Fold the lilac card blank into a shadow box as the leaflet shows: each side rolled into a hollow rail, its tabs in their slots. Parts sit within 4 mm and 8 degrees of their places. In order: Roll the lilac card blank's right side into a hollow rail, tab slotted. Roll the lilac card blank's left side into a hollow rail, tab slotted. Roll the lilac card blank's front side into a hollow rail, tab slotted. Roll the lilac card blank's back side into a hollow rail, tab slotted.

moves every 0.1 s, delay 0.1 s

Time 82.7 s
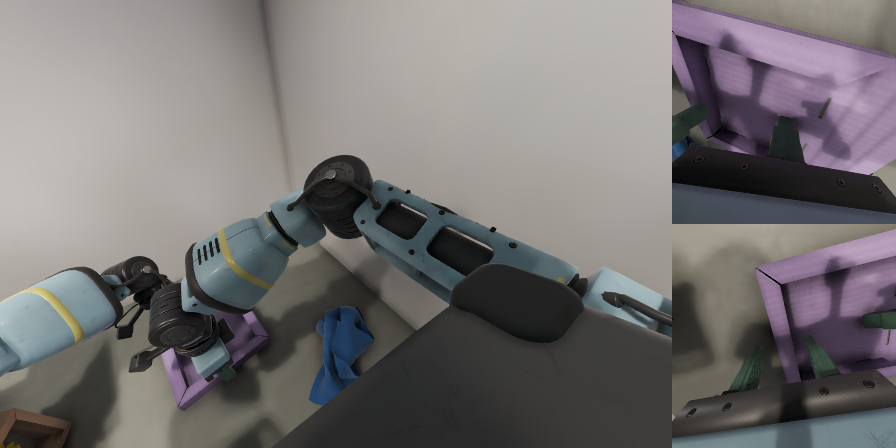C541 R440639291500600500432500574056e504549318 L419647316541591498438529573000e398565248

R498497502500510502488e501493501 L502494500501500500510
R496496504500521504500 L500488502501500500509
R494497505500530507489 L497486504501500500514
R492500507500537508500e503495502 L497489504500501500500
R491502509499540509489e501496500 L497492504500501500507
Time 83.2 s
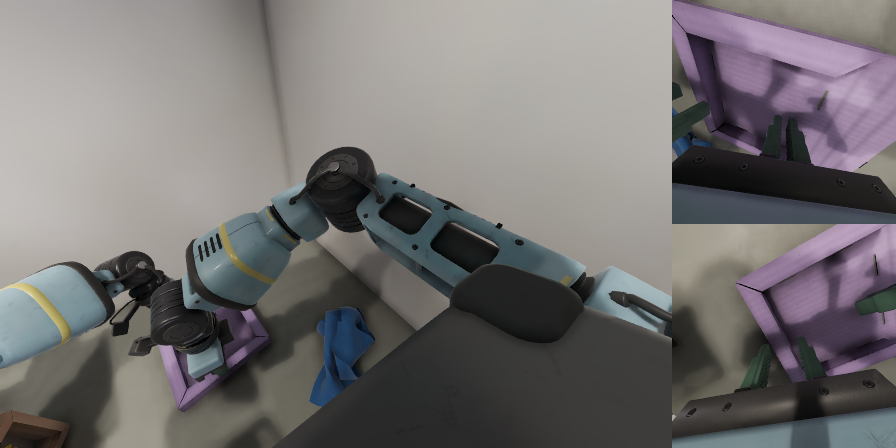C541 R439637293492600502463495593033e506545318 L419641317540591499438528573014e397561247

R490504510500541509500e500498499 L496495503500500501500
R490504510500542509489e498500498 L497497501500500502507
R492508509500542509500e495504497 L499500500499500502500
R492508510500541509496e495505496 L499499500499500502508
R493509509500537508500e494507495 L499501500500500502500
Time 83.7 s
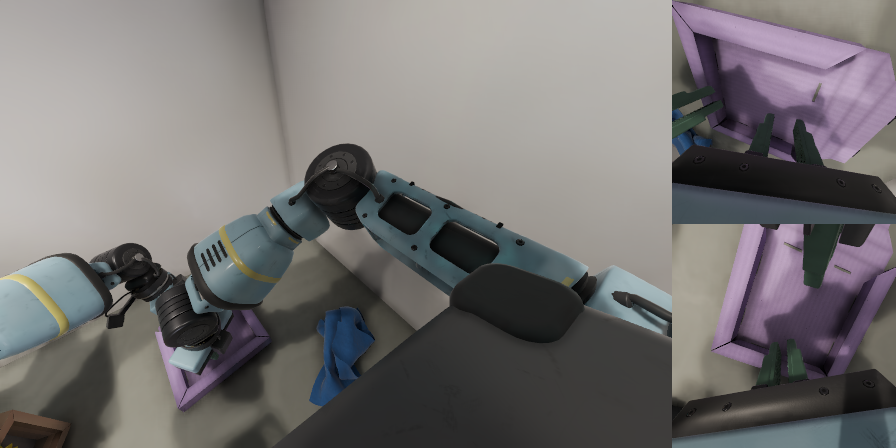C541 R434639298481597513539495592004e504546317 L418639318538592498438527574035e398559247

R495509507500530507495e494508495 L499501500500500502507
R497511504500521505500e496509496 L499502499499500502500
R498511503500512503500e497509497 L500501500500500503507
R500514501500505501500e497510497 L500502500500500504500
R500516500e497511497 L499502500500500504500
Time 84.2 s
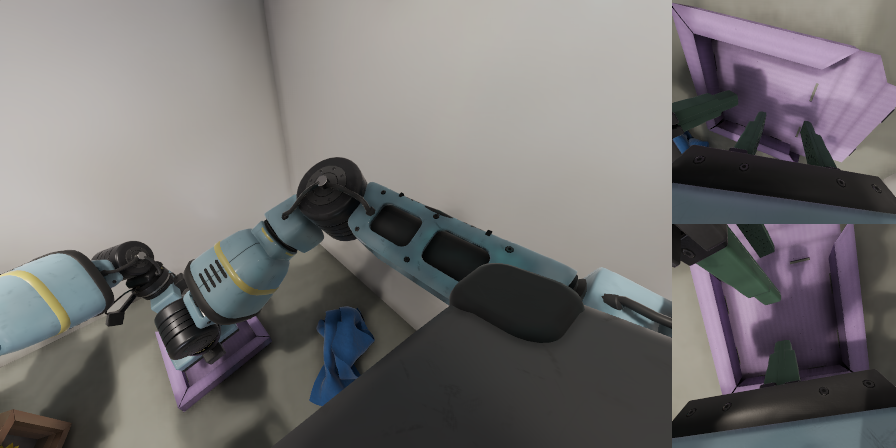C541 R431645301480596522573500568000e502551315 L418639318533594498437524574050e398558248

R499513500 L499500500500500504500
R500511499 L499502499499500504500
R504511496499500500500 L499502500499500504500
R509511491 L498502501500500505500
R516511483 L497501501500500506500
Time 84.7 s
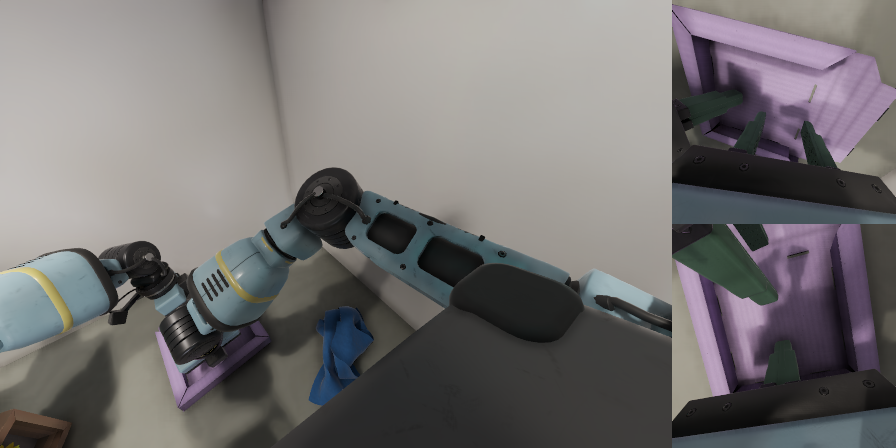C541 R431648301479595522574501568000e502552315 L417640318526597497435519573050e398556249

R522511477 L498500500500500507500
R524512475e499501500 L498500500499500507500
R524512476e498501499 L498500500499500508500e506490506
R524512475 L498500501500500508500
R525512475 L498499501500500507500
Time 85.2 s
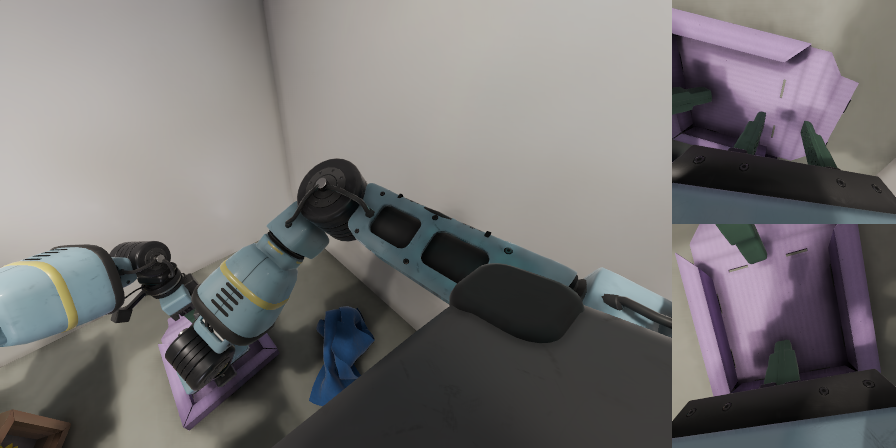C541 R440647291478595523574501568000e503549316 L416640318512599497433511573050e401551251

R525512475 L498500500499500506500
R523512476 L498499500500500505500
R519512480e497506497 L499500500500500503500
R516513485
R509515493
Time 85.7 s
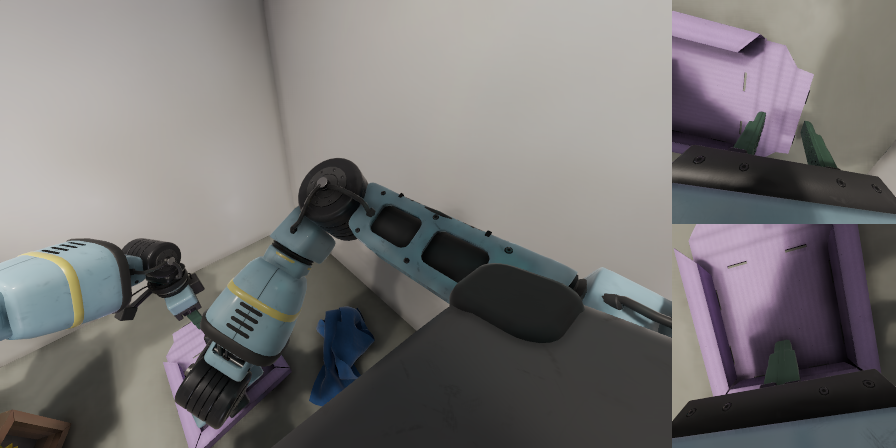C541 R448647282477595523574501568000e502549316 L415640318504600496432505573050e403549252

R504517497
R503518499
hold
hold
hold
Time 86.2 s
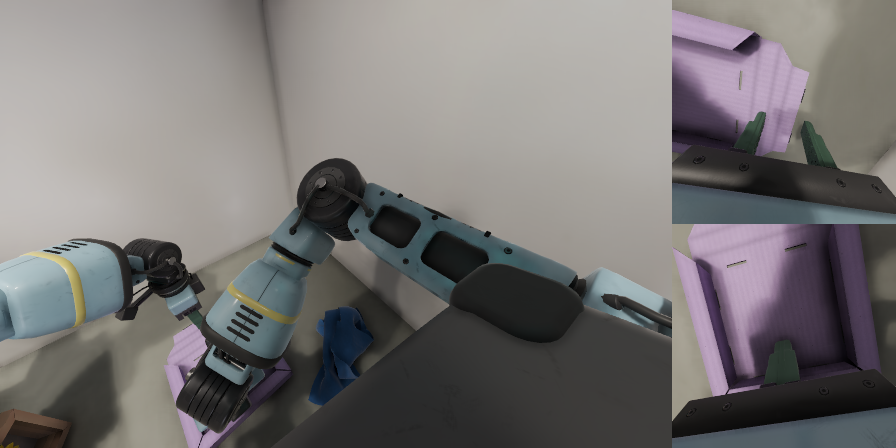C541 R448647282478595523573501568000e502549316 L415640318504600496432505573050e402550252

hold
L499499501
hold
hold
L499500501
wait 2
R500517501 L501511505
